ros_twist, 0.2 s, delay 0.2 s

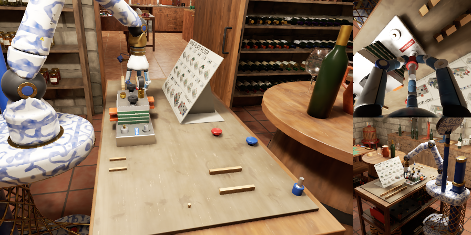R 408 235 110, -2 0 -100, 94 33 -1, 20, tips 0 -17 147, 16 9 147, -16 9 146. Base. Camera 324 -760 479, 22 86 -45, 97 -23 4

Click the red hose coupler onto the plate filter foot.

twist: {linear: {x: 0.008, y: 0.004, z: -0.021}, angular: {x: 0.05, y: 0.05, z: 0.00}}
gripper: {position: 0.004}
thumb: {thumb_x: 0.000, thumb_y: 0.000, thumb_z: 0.000}
index: {index_x: 0.000, index_y: 0.000, index_z: 0.000}
middle: {middle_x: 0.000, middle_y: 0.000, middle_z: 0.000}
cmd_vel: {linear: {x: 0.000, y: 0.000}, angular: {z: 0.00}}
